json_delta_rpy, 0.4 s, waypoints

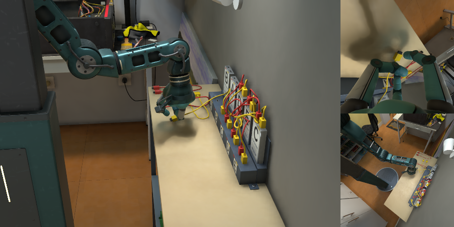R 225 -430 35, 47 5 -88, 86 21 47, 27, tips 0 15 120, 22 13 153, -22 13 152. Base. Camera -957 -283 688, 87 -10 -48, -11 -99 0

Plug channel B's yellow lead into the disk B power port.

{"arm": {"position": {"x": 4.6, "y": -6.7, "z": 1.3}, "rotation": {"roll": -2.2, "pitch": 3.6, "yaw": 25.5}, "thumb": {"thumb_x": 0.0, "thumb_y": 0.3, "thumb_z": -0.3}, "index": {"index_x": 0.5, "index_y": -0.4, "index_z": -0.7}, "middle": {"middle_x": -0.3, "middle_y": -0.1, "middle_z": -0.2}}, "base": {"forward": 0.1, "left": 0.0, "turn_left": 0.0}}
